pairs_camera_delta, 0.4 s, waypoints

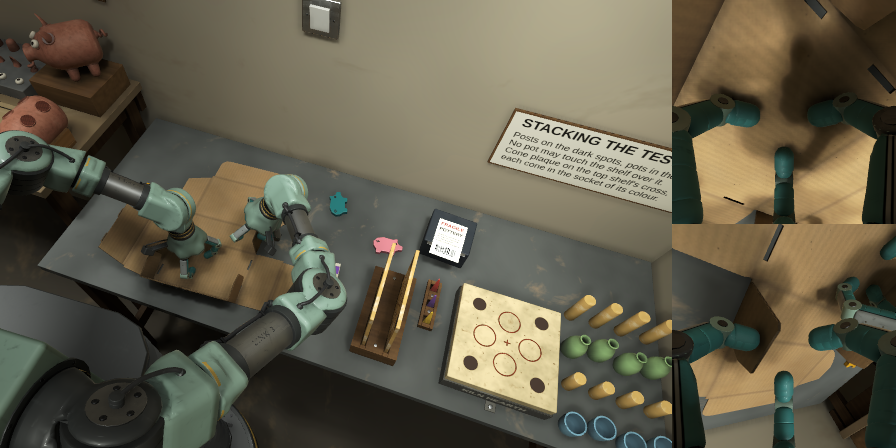R -225 19 1131, -50 36 79, -82 -48 -30, 45, tips 0 -31 133, 26 16 133, -26 15 133. L -365 96 1145, -5 54 84, -81 -51 28, 44, tips 0 30 133, 26 -15 132, -26 -15 132. Base. Camera 1034, 6 -54 -84

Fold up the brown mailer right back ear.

R: position x=-37 y=-2 z=+18 rotation rx=+1.1 ry=-4.5 rz=+3.0 grip=-1 thumb thumb_x=+0 thumb_y=+2 thumb_z=-1 index index_x=+0 index_y=-1 index_z=-1 middle middle_x=+0 middle_y=+0 middle_z=+0 | L: position x=-3 y=+9 z=+13 rotation rx=-0.1 ry=-0.2 rz=+0.0 grip=+11 thumb thumb_x=+0 thumb_y=+2 thumb_z=+3 index index_x=+2 index_y=-3 index_z=+5 middle middle_x=-9 middle_y=-5 middle_z=+5 | base forward=+0 left=+0 turn_left=+0.0
